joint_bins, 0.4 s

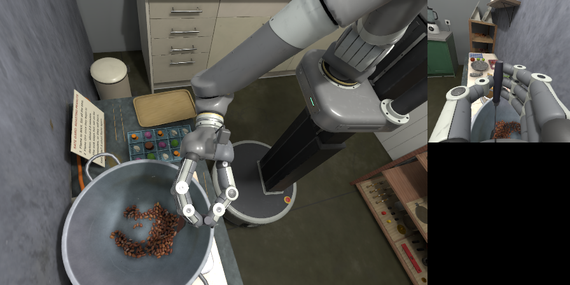R joints -43 39 -29 118 -35 -96 143, 544 412 484, 15 96 -23, 98 -12 13, 10, tips 0 -19 176, 30 14 177, 0 14 177, -30 13 178. Torso joints 955. Base. Camera 615 505 950, -21 -47 -86, -98 11 18

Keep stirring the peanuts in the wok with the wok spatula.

129 142 126 121 130 126 118 0 128 128 128 128 128 128 128 128 128 128 128 128 128 128 128 128
